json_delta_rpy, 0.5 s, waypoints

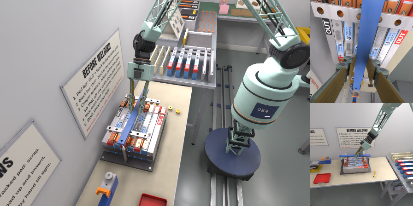R 416 -728 202, 56 0 -83, 1 100 0, 31. Camera 1043 -472 904, -70 -17 -70, -24 97 0

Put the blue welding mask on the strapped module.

{"arm": {"position": {"x": -1.4, "y": 0.0, "z": -7.1}, "rotation": {"roll": 0.2, "pitch": 0.6, "yaw": 0.2}, "grip": 0.00}}
